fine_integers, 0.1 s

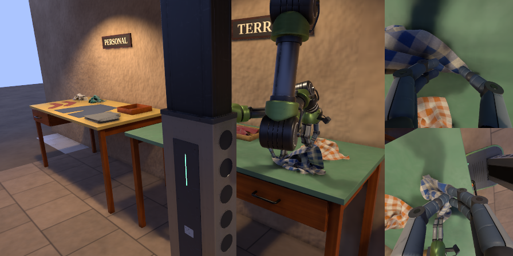R 365 -176 963, 0 0 -100, -98 22 0, 0, tips 0 -7 146, 12 6 147, -12 7 147. L 479 34 822, -5 -20 -98, 23 95 -20, 37, tips 0 27 145, 12 -27 146, -12 -26 146. Base. Camera -762 -663 1355, 66 70 -26, 72 -69 -4
36491,-17590,96276,-19669,24493,-22,0,0,-746,14615,1151,565,14675,-1152,670,14731,47901,3374,82223,-3680,-30806,3185,3684,0,2748,14518,1151,-2659,14602,-1152,-2632,14595,0,0,0

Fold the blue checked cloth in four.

36586,-17328,96121,-19669,24495,-22,0,0,1501,13386,1151,-1004,13871,-1151,-1064,13865,47891,3358,82059,-3954,-30843,2489,3868,0,2870,14560,1151,-2653,14596,-1151,-2630,14694,-1,10,3
